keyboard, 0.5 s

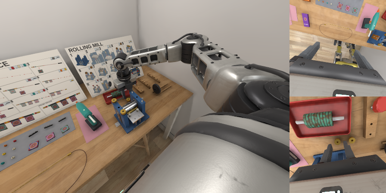R -103 409 407, 0 100 0, 77 0 64, 36. L -353 107 18, 0 100 0, 76 0 64, 110. Base. Head -40 46. Camera 459, 0 72 69, 100 0 0

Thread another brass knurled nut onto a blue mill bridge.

R> a1 f30 s1
